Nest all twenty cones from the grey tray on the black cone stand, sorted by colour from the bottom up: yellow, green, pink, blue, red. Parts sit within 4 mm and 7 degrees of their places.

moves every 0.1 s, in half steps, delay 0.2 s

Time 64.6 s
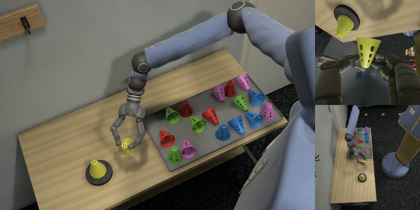C553 R438841456476559423597518484035t500468676i515530678m485520678e563742526

R423502482464512500500
R426504480464510502500
R424510480466510502500
R426514480470510501500i500493498
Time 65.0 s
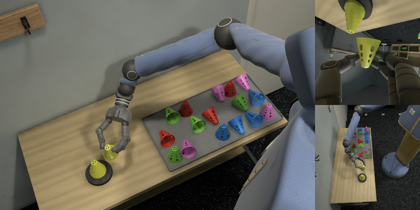C553 R421841452471537412596512474035t500468676i515530678m485520678e551754517

R438518481482508500500
R453516485492504501500
R477510491
hold
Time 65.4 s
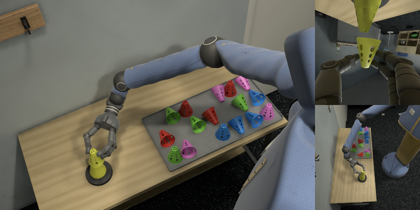C553 R406844449467520408594506467035t500468676i515530678m485520678e537764504

R502498498502502500500
hold
R500498498
hold
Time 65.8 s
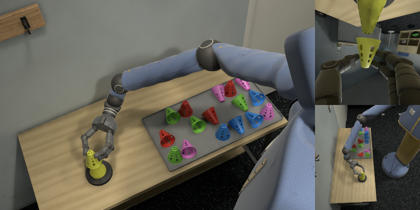C553 R404845448466520408594507467035t500468676i515530678m485520678e533765501

hold
R500498498
R502498500
hold
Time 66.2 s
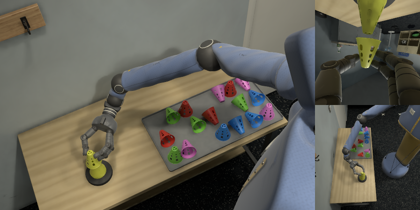C553 R404845448466520408594507467035t500468676i515530678m485520678e533765501

hold
hold
R498518500
R498542502
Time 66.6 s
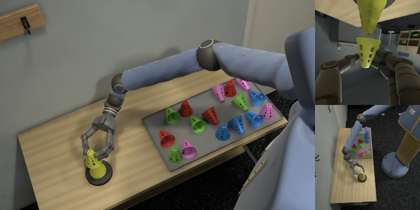C553 R404845449466520408594507467035t500468676i515530678m485520678e533765501

R498562500
R498568500
R500558498
R500540496
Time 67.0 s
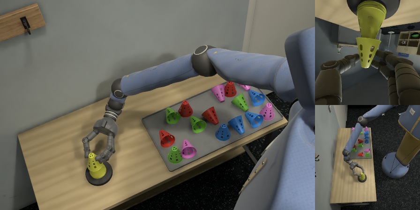C553 R404856450466520408594507467035t500468676i515530678m485520678e528767496

R502532496
R500526496
R502516496
hold
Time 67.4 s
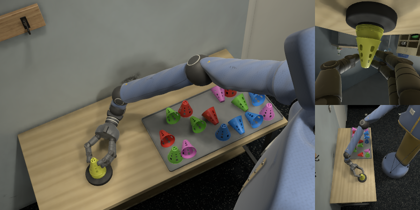C553 R404865450466520408594507467035t500468676i515530678m485520678e522771488

hold
hold
hold
R500496496
Rt500505499i500496499m500496499
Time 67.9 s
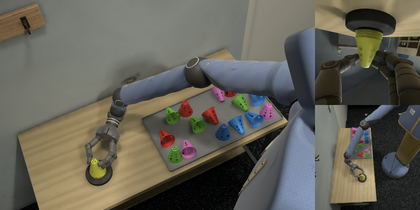C553 R404867450466520408594507467036t500467676i515531678m485521678e521772486

Rt500501500i500499500m500499500
Rt500499500i500501500m500501500
Rt500498500i500503500m500503500
Rt500497500i500504500m500504500
Rt500492500i500508500m500512500
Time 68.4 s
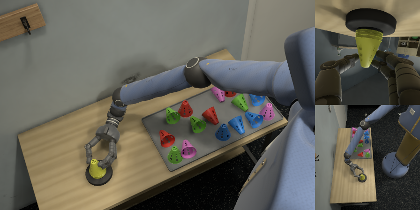C553 R404867450466520408594507467040t500465677i515532678m485522679e521772486

Rt500495499i500506500m500515499
Rt500498500i500502500
hold
hold
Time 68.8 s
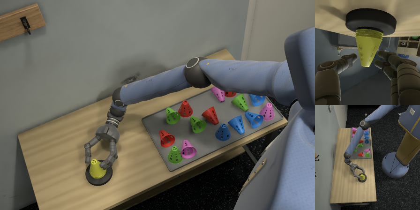C553 R404867450466520408594507467054t500459677i515538678m485532679e521772486

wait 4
R502496496
hold
hold
R509476507t500503500i500497500m500497500
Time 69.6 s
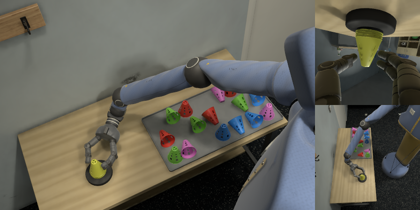C553 R404867450466520408594507467056t500460677i515538678m485539678e521772487

R518456516t500503499i500498500m500498500
R537444526504504496500t500503500i500498500m500497500e562484561
R552440524509508491500t500503499i500498500e594498566
R568444521513512487500t500501500i500499500m500499500e624518563
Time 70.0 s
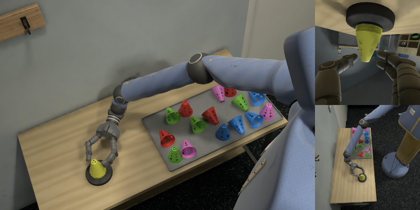C553 R405863452466520408594507467052t500462677i515536678m485537678e525770492

R581454517518512486500e642532549
R589464513520514484500e647534540
R595470512522516482500e647518538
R599478511522518480500
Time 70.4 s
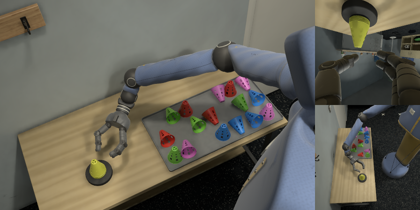C553 R418852457460532414591503459049t500464676i515535678m485536678e553774506

R604484509522518480500
R604490505522518480500
R602494503522518482500
R600500501522518482500
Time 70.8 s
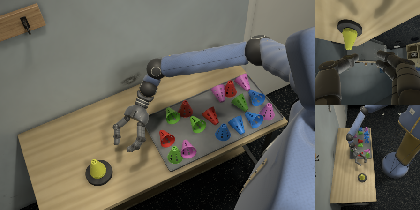C553 R439848460455552427585499447049t500464676i515535678m485536678e585775515

R600502501522518480500
R601506499522518480500
R601512499522518480500
R599518500522516482500
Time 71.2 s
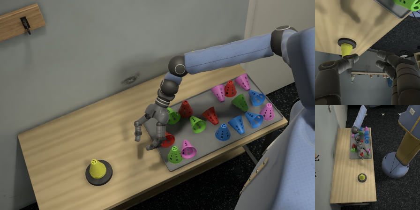C553 R461849462454569444576498435049t500464676i515535678m485536678e607769519

R592524502520516482500
R576526500515512488500
R554526500507504493500
R534520500
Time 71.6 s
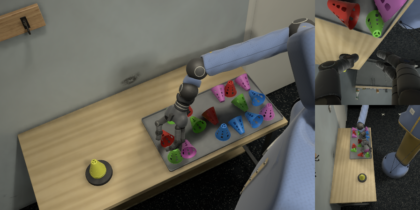C553 R482853463458582463566500425049t500464676i515535678m485536678e622763521

R514508499500500498500
hold
hold
hold
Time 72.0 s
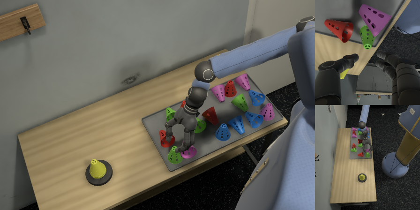C553 R490858464459585466564500423049t500464676i515535678m485536678e628762521

R500498498
R498498498
R498498498
hold
hold
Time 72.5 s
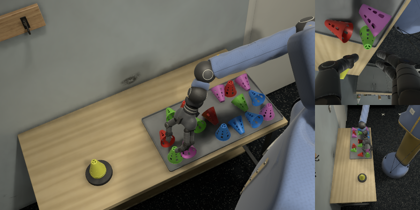C553 R490858464460585466564500423049t500464676i515535678m485536678e627762521

R504520502
R506542505
R504554502
R502552500
R500546496
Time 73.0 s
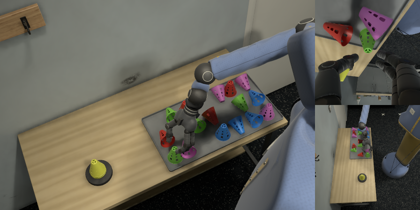C553 R491863465460585466564500423049t500464676i515535678m485536678e628763520

R500536496
R500520498
hold
hold
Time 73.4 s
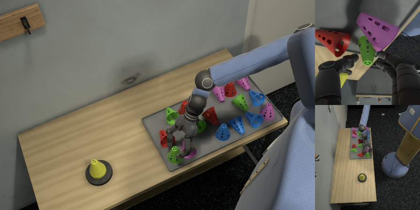C553 R491873465460585466564500423049t500464676i515535678m485536678e627768517

hold
Rt500504500i500496500m500496500
hold
Rt500504500i500496500m500496500
Rt500504500i500496500m500496500
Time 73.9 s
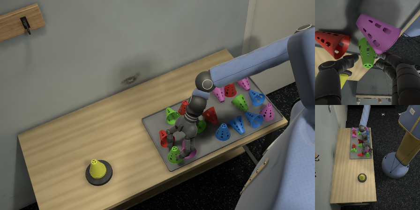C553 R491874465460585466564500423048t500464676i515534678m485535678e627768517

Rt500504500i500496500m500496500
Rt500504500i500496500m500496500
Rt500499500i500501500m500496500
Ri500501500m500496500
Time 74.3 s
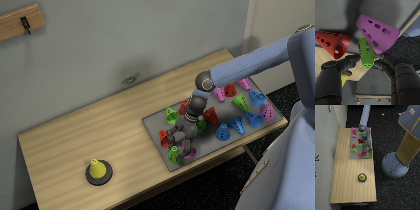C553 R491874465460585466564500423038t500469676i515530678m485530678e627768517

Rm500496500
Rm500496500
Rm500496500
Rt500503500i500498500m500499500
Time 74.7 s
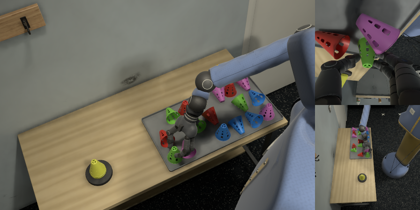C553 R491874465460585466564500423037t500468676i515531678m485526678e627768517

Rt500505499i500496499m500499499
hold
R500490498t500505499i500496499m500497499
R500476498t500505499m500495499
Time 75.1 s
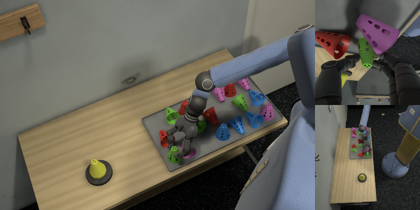C553 R491874465460585466564500423036t500469677i515530678m485524678e627768517

R500458498t500506499i500496500m500494499
R500444498i500496499
R500432498t500506498i500495499
R500426498t500507498m500493498e504462519
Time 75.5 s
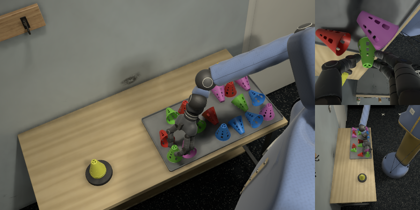C553 R491870465460585466564500423033t500471676i515528678m485524678e627767518

R498432498t500508498i500495499
R498448498t500509498i500494499m500492498
R498468496t500509497
Rt500506498i500496499m500494498
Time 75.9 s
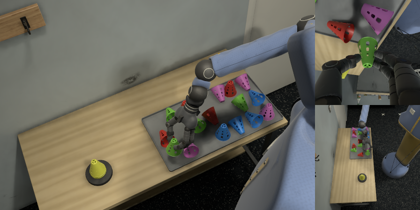C553 R491857465459585467564500423032t500471676i515527678m485524678e628760521

R500496498
hold
hold
R481484494
